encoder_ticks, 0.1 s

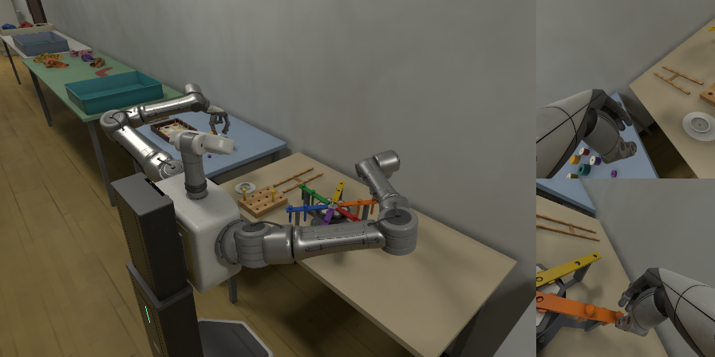R joints 84 64 -72 102 84 -55 20, 725 -192 144, 3 -3 -100, 78 63 1, 17, tips 16 34 135, 25 68 136, 6 67 136, -11 43 68. L joints 103 121 -86 125 98 -64 25, 472 522 247, 0 0 -100, -100 4 0, 28, tips 15 -28 134, 26 -73 136, 7 -73 135, -11 -43 71. Torso joints 563. Base. Camera -362 -841 952, 54 66 -52, 77 -64 -1
3006,2775,1228,3206,3002,1420,2280,17,16,34,135,25,68,136,6,67,136,-11,43,68,3216,3427,1070,3473,3165,1320,2335,28,15,-28,134,26,-73,136,7,-73,135,-11,-43,71,563,0,0,2048

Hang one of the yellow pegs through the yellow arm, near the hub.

3020,2772,1233,3230,2994,1403,2315,33,15,25,134,25,78,136,6,76,135,-11,43,70,3216,3427,1070,3472,3165,1320,2335,29,15,-29,134,26,-73,136,7,-72,135,-11,-43,71,563,0,0,2048
